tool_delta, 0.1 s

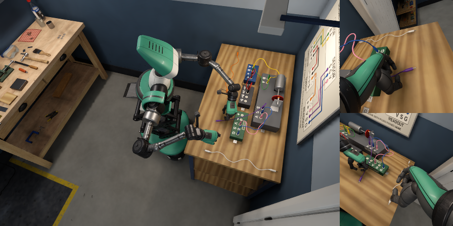R 112 1116 479, 5 94 35, 98 3 -21, 9, tips 18 30 107, 18 64 108, 6 44 74, -10 40 66, -22 39 60. L 240 1298 699, -28 96 0, -10 -3 99, 9, tips 17 -30 107, 18 -64 108, 6 -43 75, -10 -40 66, -22 -39 60. Base. Camera 1347, -10 86 50, 99 11 0

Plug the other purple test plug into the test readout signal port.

R500500500500500500501t500499500i500500500m500500500r500499500l500500500 L490497502497496510499t500500500m500500500r500500499l501500500 B500500500
